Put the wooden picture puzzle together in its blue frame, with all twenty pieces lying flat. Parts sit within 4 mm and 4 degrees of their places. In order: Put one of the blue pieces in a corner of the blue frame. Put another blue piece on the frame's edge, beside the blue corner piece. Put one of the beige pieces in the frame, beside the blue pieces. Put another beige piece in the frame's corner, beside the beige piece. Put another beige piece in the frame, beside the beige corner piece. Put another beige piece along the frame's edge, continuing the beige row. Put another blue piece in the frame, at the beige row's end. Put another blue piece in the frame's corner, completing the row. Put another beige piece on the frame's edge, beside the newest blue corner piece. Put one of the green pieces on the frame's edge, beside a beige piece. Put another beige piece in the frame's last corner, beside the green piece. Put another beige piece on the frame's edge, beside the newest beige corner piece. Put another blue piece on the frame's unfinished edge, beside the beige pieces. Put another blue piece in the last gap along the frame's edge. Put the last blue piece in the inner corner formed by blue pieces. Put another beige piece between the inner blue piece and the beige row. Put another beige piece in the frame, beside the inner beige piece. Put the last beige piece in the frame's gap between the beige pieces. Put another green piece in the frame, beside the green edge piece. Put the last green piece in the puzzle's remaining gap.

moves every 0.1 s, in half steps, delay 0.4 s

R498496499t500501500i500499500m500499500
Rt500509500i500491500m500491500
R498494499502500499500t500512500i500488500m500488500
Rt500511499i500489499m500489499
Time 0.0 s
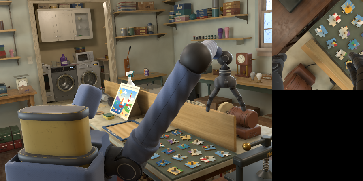C511 R613604608501600500405501530152t500408677i515590678m485590678e554526513

Rt500508499i500490499m500490499
Rt500506500i500489500m500489500
Rt500506500i500488500m500488500
Rt500506500i500488500m500488500
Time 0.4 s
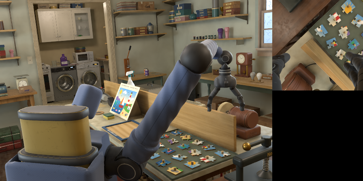C511 R613603608501600500405501530138t500419677i515579679m485579679e554526512

R498496499t500507500i500488500m500488500
Rt500508500i500488500m500488500
Rt500509500i500488500m500488500
Rt500509500i500488500m500488500
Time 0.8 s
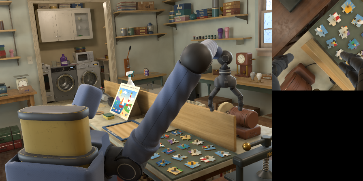C511 R613603608501600500405501530116t500427677i515566678m485566678e554526512

Rt500509500i500488500m500488500
Rt500509500i500488500m500488500
Rt500510500i500488500m500488500
R498494499t500510500i500488500m500488500
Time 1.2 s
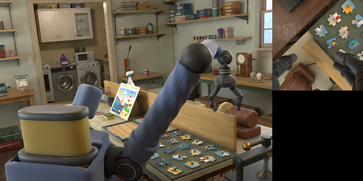C511 R613603608501600500405501530092t500437677i515551678m485551678e554526512

R498488499t500512500i500488500m500488500e506496500
R496482499t500512500i500488500m500488500e508488498
R496476499t500512500i500488500m500488500e508482500
R498468499t500512500i500495500m500495500e506476500
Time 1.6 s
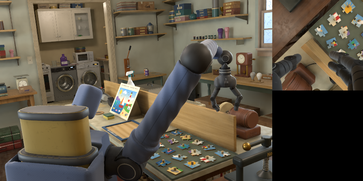C511 R613603608501600500405501530066t500448677i515537678m485537678e554526512

R498462499t500512500i500495500m500495500e506468500
R498454499t500513500i500497500m500497500e504462501
R498450499t500502500i500498500m500498500e503458503
R498446499t500507497i500492498m500492498e500456506
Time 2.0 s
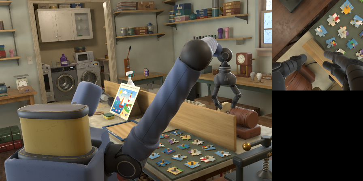C511 R613599608501600500405501530037t500463677i515523678m485523678e554523512

R498448499t500505500i500499500m500499500e501458504
R498454499t500508498i500496498m500496498e506462500
R498456499t500512496i500492497m500492497e506462500
R498456499t500499501i500502501m500502501e504462501
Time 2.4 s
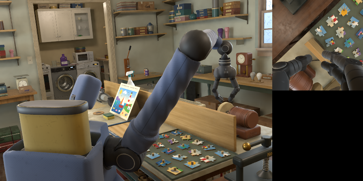C511 R613590608501600501405501530023t500474677i515520678m485520678e554514512

R496456499t500497502e504462501
R496458499e508464500
R498456499e506462500
R498454499e504460501
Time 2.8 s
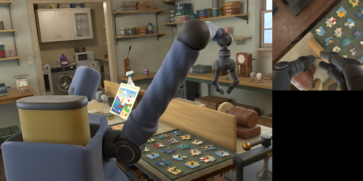C511 R613579608501600501405501530005t500485673i515513676m485513676e553504513

R498456499i500501500m500501500e506462500
R498454499e506462500
R498456499e506462500
R496454499e504462501
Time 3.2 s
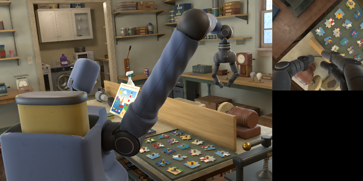C511 R613570608501600501405501530015t500480676i515518678m485518678e553495513

R495456497e506464500
R498458499e506464500
R498458499e506464500
R498460499e506464500
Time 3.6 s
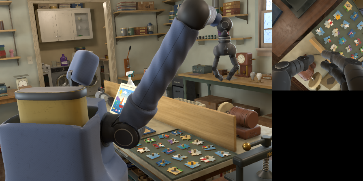C511 R613561608501600501405501530016t500480676i515519678m485519678e553486513

R498456499e504462501
R498456499e506462500
R495454497e506462500
R495454497e506462500
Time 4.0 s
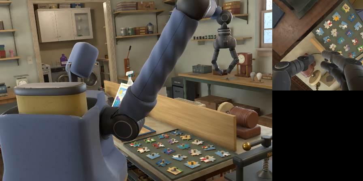C511 R613552608501600501405501530016t500480676i515519678m485519678e553477512

R498454499e505462503
R498456499e505462503
R498456499e505462503
R496458499e506464500
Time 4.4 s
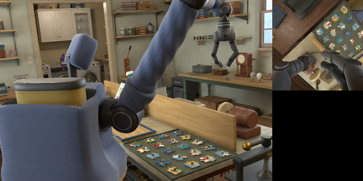C511 R613543608501600500405501530016t500480676i515519678m485519678e553468512

R496456499e507464502
R498458499e506464500
R498458499e506464500
R495458497e506464500
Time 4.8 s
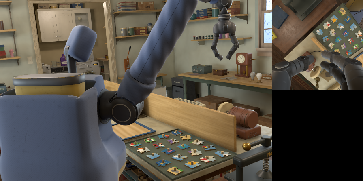C511 R613534608501600500405501530016t500480676i515519678m485519678e553458513

R495456497e506462500
R498456499e507462502
R498460499e509464502
R498466499e512468499
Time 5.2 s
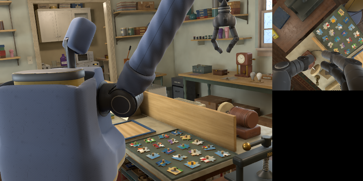C511 R613525608501600501405501530016t500480676i515519678m485519678e553450512

R496472499e513474496
R496478499e510482499
R495486497
hold
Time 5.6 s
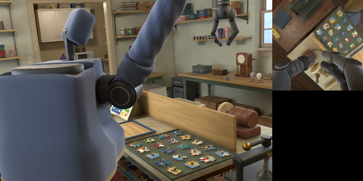C511 R613517608501600500405501530016t500480676i515519678m485519678e553441512

hold
R498494499
hold
hold
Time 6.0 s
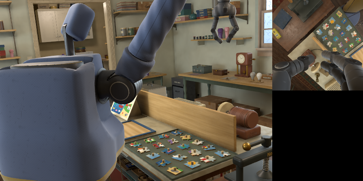C511 R613514608501600500405501530016t500480676i515519678m485519678e554436512

B500501498
B499508491
B498519479
B497530466
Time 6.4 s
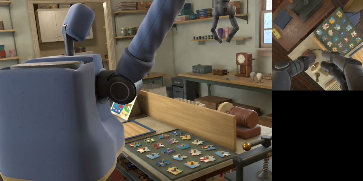C511 R613513608501600500405501530016t500480676i515519678m485519678e554436512

B497540453
B496549443
B496556435
B496560430
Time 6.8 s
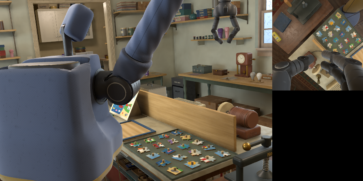C511 R611514601500600500406500534016t500480676i515519678m485519678e549436508

B496563426
B496564426
B496562428
B496556434
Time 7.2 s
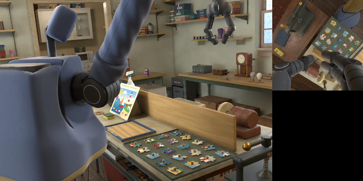C511 R595513571501600500414501551016t500480676i515519678m485519678e521436493

B496551440
B496542452
B497532463
B498521475
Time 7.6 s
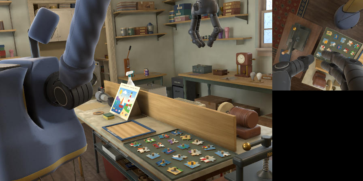C511 R571513540501600500427501568016t500480676i515519678m485519678e481436480

B499509489
hold
hold
hold
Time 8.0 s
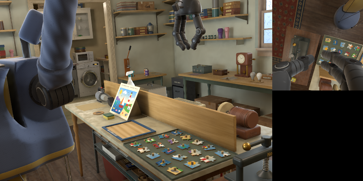C511 R552513524501600500437501578016t500480676i515519678m485519678e452436476

hold
hold
hold
hold
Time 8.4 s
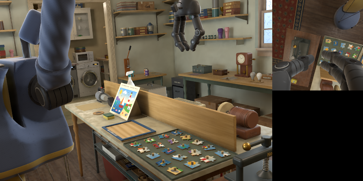C511 R552514522501600500438500578016t500480676i515519678m485519678e449436476

hold
hold
hold
R494496500
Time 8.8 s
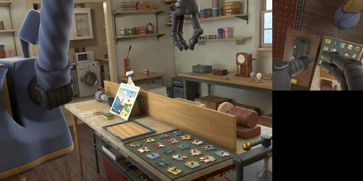C511 R551513523501600500438501578016t500480676i515519678m485519678e448436476

R494500495
R494506487500502500500
R494510481502504501500
R493514475502506501500
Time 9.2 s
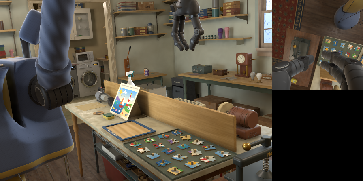C511 R551513523501600500438501578016t500480676i515519678m485519678e448436476

R491520469502506501500
R488526464502508501500e496520466
R486530460502508501500e493522462
R486534458502508501500e496528457
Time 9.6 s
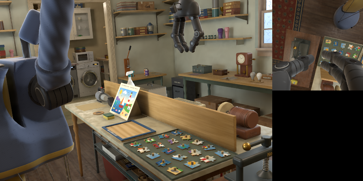C511 R551516519500600501439499580016t500480676i515519678m485519678e448437474

R485542456503510503500e497534453
R485548454505512503500e496538451
R483554455505510503500
R480560458506510505500
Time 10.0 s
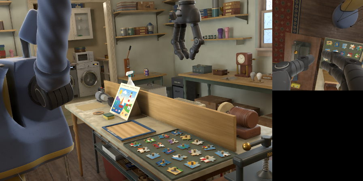C511 R549522511499600503444497583016t500480676i515519678m485519678e446441466

R478562460506510505500
R477568463506510505500
R477574469506510507500e500552450
R476578476504510507500e503554453
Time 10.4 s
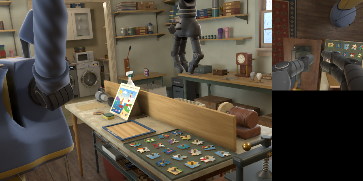C511 R546534501497600507451492587016t500480676i515519678m485519678e444450455

R476578482504510507500e505560451
R474580489506508507500
R474582495506508507500
R473582501506506507500e510568455
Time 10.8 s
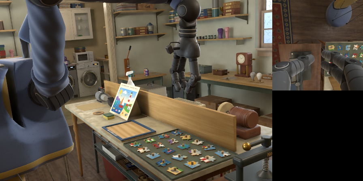C511 R542551493493599513459485590016t500480676i515519678m485519678e443461442

R471578508506504507500e513572457
R473578516506504507500e514568463
R473576522506504507500e518568468
R472572527506504507500e518568470
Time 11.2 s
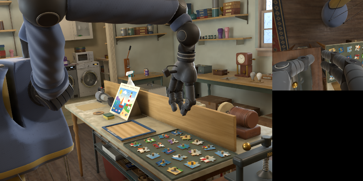C511 R536570491489598518466479592016t500480676i515519678m485519678e444475432

R473566531506502507500e520564475
R474562532506502507500e521562479
R475558534506502507500e520558482
R475552536506500505500e519552486
